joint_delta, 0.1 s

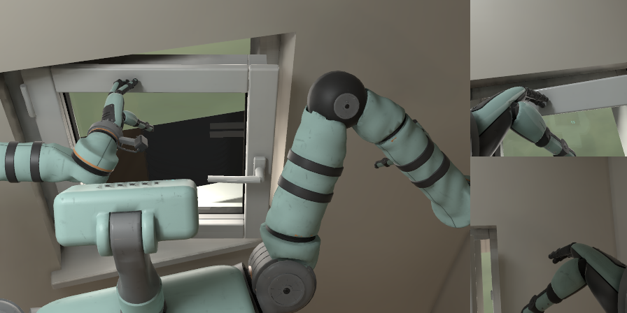R joints 150 49 94 124 48 137 42, 229 -519 1453, 75 47 -47, 66 -64 40, 81, tips 13 -10 103, 18 89 104, 3 90 105. L joints 107 48 -71 126 53 -91 158, 429 -63 1484, 55 -65 -52, -77 -17 -61, 81, tips 13 10 103, 18 -90 104, 3 -87 105. Torso joints 451. Camera -473 -14 2192, 70 -19 -69, -26 -97 1

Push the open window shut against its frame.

R499500501500501500500500 L484487488463447535465500t500500500i500501500m500497500
